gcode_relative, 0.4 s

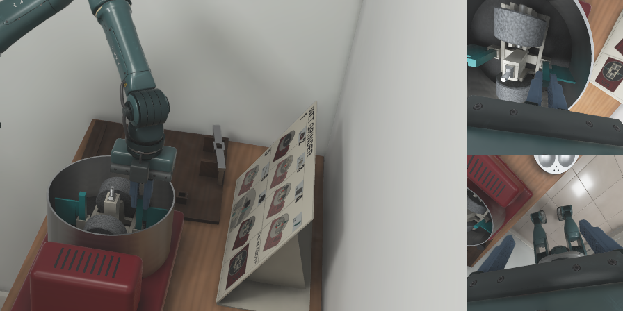R 347 19 1169, 0 -1 -100, 0 -100 1, 110. L 430 345 979, 0 0 -100, 87 50 0, 11. Base. Camera 1137 -524 1907, -42 70 -58, 80 58 12

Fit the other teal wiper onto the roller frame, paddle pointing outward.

T2 G91 G1 X0.3 Y0.8 Z-10.9 A0.0 B0.0 C0.0 S6.7
